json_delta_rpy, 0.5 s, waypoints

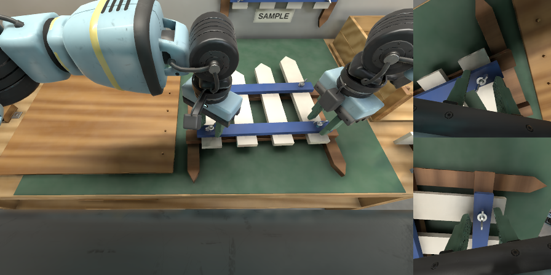R 455 -279 871, 0 1 -100, -94 -34 0, 39. L 441 -9 872, 0 0 -100, 58 81 0, 39. Base. Head 0 60. Camera 196 0 1247, 50 0 -87, 0 -100 0

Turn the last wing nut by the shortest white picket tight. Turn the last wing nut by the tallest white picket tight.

{"right": {"position": {"x": -0.1, "y": -0.2, "z": -0.3}, "rotation": {"roll": -0.1, "pitch": -0.3, "yaw": 63.6}}, "left": {"position": {"x": 0.3, "y": -0.1, "z": -0.8}, "rotation": {"roll": -0.2, "pitch": 0.3, "yaw": 63.4}}, "base": {"forward": 0.1, "left": 0.0, "turn_left": 0.0}}
